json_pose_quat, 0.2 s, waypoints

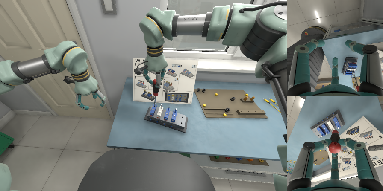R 520 -17 1057, 7 -10 -99, 96 26 4, 22, tips 0 -19 146, 17 9 146, -16 8 145. L 439 274 980, 1 0 -100, 95 32 1, 63, tips 0 39 147, 34 -20 147, -34 -20 146. Base. Head 5 46. Camera 107 9 1393, 69 6 -72, 8 -100 0
{"right": {"position": [0.520, -0.017, 1.057], "rotation": [0.058, 0.608, 0.792, -0.020], "gripper": 0.022, "thumb": [0.000, -0.019, 0.146], "index": [0.017, 0.009, 0.146], "middle": [-0.016, 0.008, 0.145]}, "left": {"position": [0.439, 0.274, 0.980], "rotation": [0.002, 0.582, 0.813, 0.001], "gripper": 0.063, "thumb": [0.000, 0.039, 0.147], "index": [0.034, -0.020, 0.147], "middle": [-0.034, -0.020, 0.146]}, "base": [0.000, 0.000, 0.000], "head": [0.082, 0.798]}

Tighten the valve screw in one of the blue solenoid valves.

{"right": {"position": [0.521, -0.017, 1.051], "rotation": [0.058, 0.608, 0.792, -0.019], "gripper": 0.007, "thumb": [0.000, -0.003, 0.138], "index": [0.002, -0.003, 0.137], "middle": [-0.001, -0.002, 0.136]}, "left": {"middle": [-0.034, -0.019, 0.146]}}
